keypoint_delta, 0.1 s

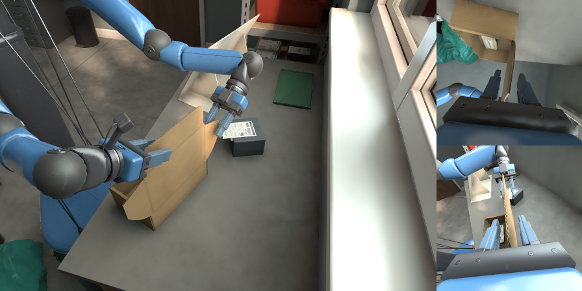R -135 460 446, 50 50 71, 81 2 -58, 40. L -13 555 622, -49 56 -67, 81 2 -58, 37. Base. Camera 738, 0 71 71, 100 0 0

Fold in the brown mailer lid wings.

R503501503499500500499500501 L498501498 B500500500
